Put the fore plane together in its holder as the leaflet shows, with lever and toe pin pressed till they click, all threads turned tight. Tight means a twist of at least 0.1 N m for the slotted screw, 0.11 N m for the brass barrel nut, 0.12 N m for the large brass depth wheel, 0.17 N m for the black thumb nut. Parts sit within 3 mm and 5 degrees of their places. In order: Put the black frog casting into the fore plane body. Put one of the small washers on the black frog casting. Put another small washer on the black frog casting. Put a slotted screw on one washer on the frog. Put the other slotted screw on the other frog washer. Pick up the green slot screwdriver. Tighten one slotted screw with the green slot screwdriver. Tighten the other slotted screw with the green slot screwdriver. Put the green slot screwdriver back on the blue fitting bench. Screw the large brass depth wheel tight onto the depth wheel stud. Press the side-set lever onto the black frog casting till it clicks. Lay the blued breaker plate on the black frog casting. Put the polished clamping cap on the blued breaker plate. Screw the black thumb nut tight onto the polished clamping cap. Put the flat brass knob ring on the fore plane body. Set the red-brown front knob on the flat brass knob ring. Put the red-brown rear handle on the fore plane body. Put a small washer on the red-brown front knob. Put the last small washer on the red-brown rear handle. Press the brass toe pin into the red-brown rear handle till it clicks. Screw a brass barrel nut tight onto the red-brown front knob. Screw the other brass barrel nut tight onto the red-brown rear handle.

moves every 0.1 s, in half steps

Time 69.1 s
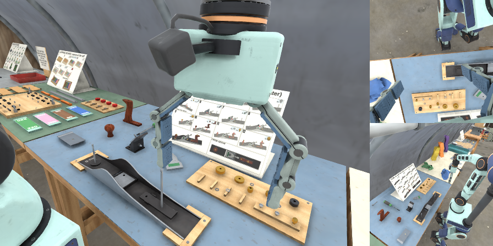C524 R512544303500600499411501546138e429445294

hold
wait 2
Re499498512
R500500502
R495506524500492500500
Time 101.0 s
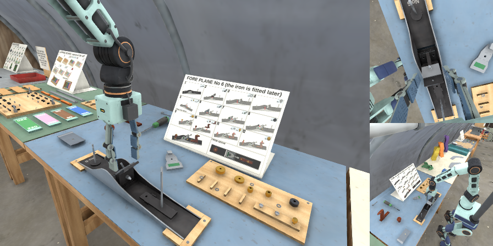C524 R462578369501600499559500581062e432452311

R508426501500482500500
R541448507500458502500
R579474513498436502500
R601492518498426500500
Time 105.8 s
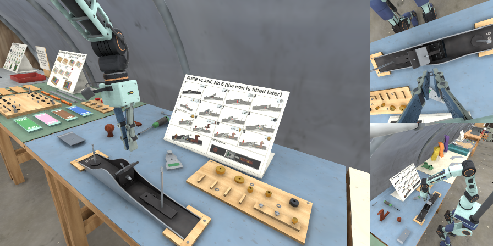C524 R461576382517598488421521558011e432457321

R461532503
R488530501500500500500
R498516500
hold
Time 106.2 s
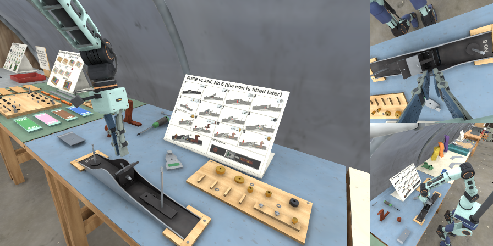C524 R456582382518597487422523558011e429459324

R500500500
hold
R498502496
R495504489
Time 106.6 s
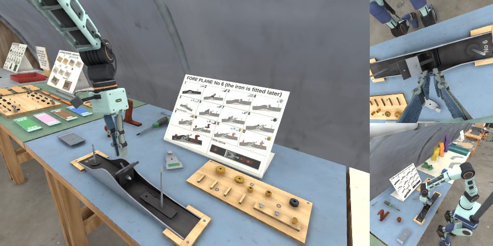C524 R456582382518597487422522558011e429459324

R495514487
R501530490
R507542493
R509544493
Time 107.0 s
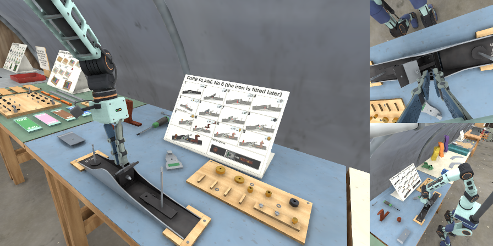C524 R456589380518597486422523558011e429460326

R509538495
R507528495
R504520497
R502514498
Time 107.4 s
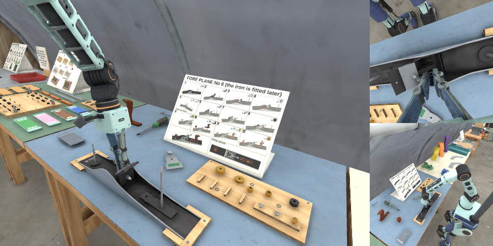C524 R457595379518597487422522558011e429463329

R500510500
R500504500
hold
hold
R500500500500500500510
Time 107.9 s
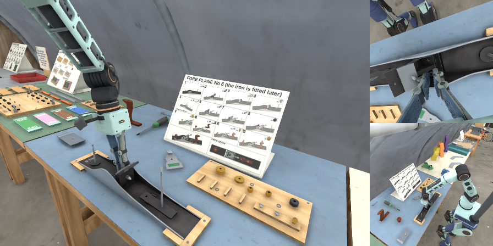C524 R457596379518597487422522558011e429463330

R500500500500500500504
hold
hold
hold
hold
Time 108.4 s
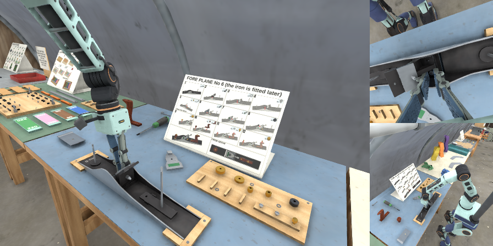C524 R457596379518598487422522558015e429463330

R496472503
R491442507e491480471
R497432512500498500500
R510440513500494502500
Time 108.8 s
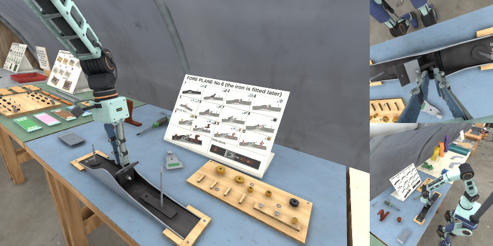C524 R456587380518598487421522558015e428460324

R552470516500486504500
R591498517499478508500
R607512517499474510500
R609510515501472510500
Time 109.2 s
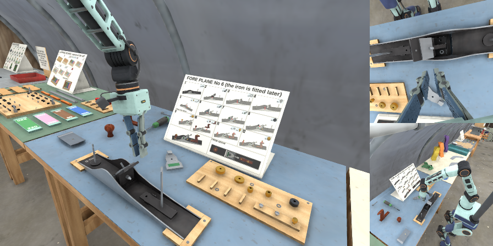C524 R473583384514598489412518545015e437460326

R607502513503468508500
R606498509503468508500
R606502503503470508500
R607508495503474506500
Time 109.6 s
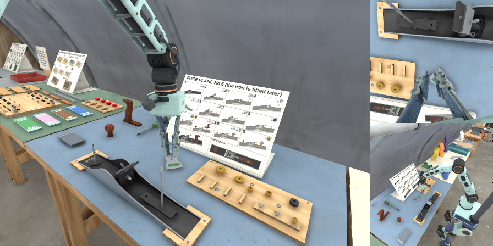C524 R494583386510599492404512526015e453464329

R604510488503478504500
R604512486503480504500
R606514487503480504500
R608514487503480504500
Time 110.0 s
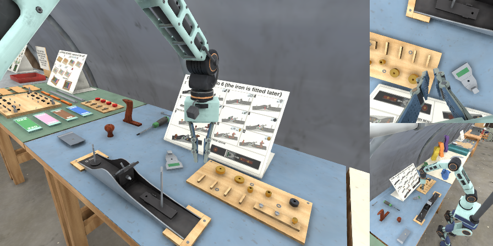C524 R521586383506600495400506507015e468469330

R604512486503480504500
R607512485505480505500
R605514484506482503500
R602514486504482502500
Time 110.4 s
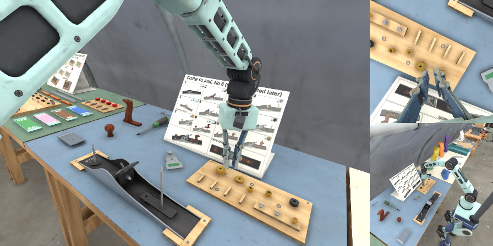C524 R544589379502600498400502492015e484478329

R584512490504484502500
R563508491504488500500
R533504496502494500500
R508500501
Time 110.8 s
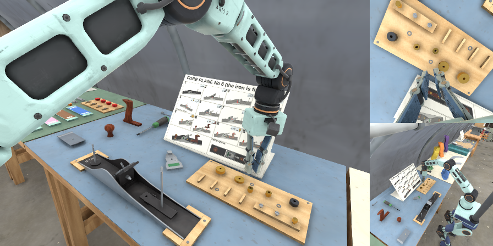C524 R558591377499600500401499483015e494487327

hold
hold
R504510482500504498485
R506518464500510498500
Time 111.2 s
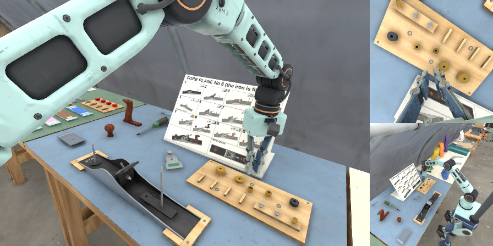C524 R558592376500600500401500484015e494486327

R507522455500512500500
R507522457500510500500
R506522466500508500500
R505518476500506500500
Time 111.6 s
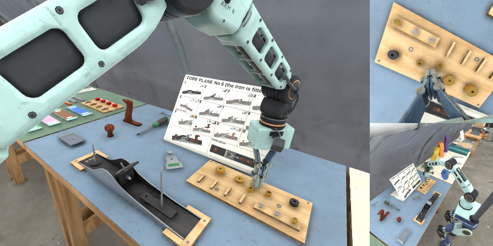C524 R560596368501600500400501491000e495484324

R503518488e501506506
R500516498
R499510508
R499504512
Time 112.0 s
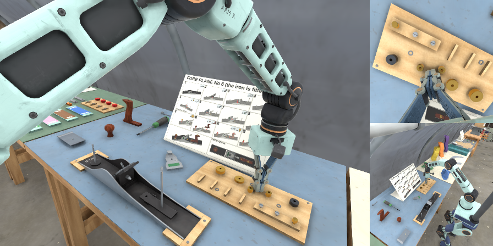C524 R560599366501600500400501493000e496486325

R497504522
R497504528
R498504534
R498504532
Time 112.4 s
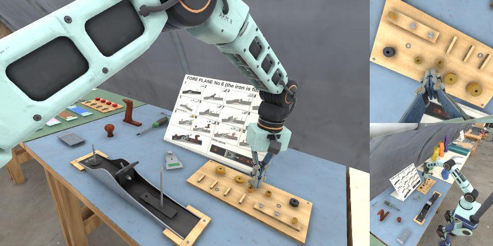C524 R560599371501600500400501493000e496488327

R498504520
hold
hold
R500492500
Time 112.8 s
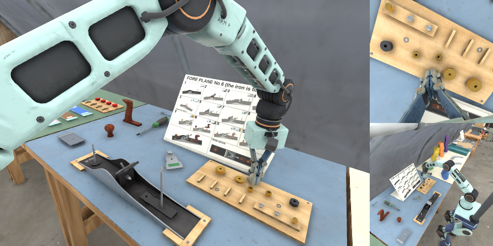C524 R560599374501600500400501493000e495489329

R500478500500498500500
R498462504500488500500
R492456515500474500500
R483470528500452500500
